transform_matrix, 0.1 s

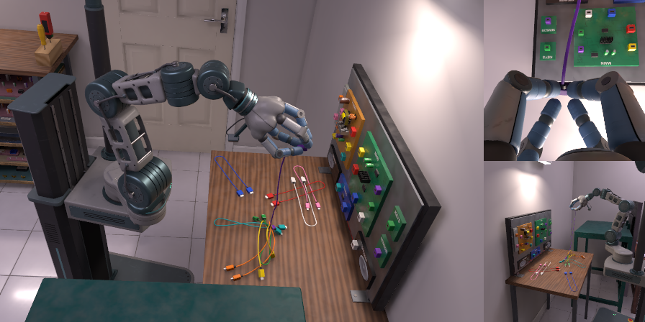R 576 -105 505, 83 10 -54, 29 76 58, 20, tips 0 -19 154, 17 0 154, 0 20 158, -20 0 157. Base. Camera 528 -918 1068, -9 78 -62, 98 18 9
matrix: -0.471 0.290 0.833 0.576 0.644 0.758 0.100 -0.105 -0.603 0.584 -0.544 0.505; gripper: 0.020; thumb: 0.000 -0.019 0.154; index: 0.017 0.000 0.154; middle: 0.000 0.020 0.158; ring: -0.020 0.000 0.157
base: 0.000 0.000 0.000

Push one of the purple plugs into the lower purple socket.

matrix: -0.512 0.304 0.803 0.587 0.629 0.770 0.110 -0.135 -0.585 0.562 -0.585 0.457; gripper: 0.004; thumb: 0.000 0.008 0.138; index: -0.024 -0.001 0.118; ring: -0.020 0.000 0.158
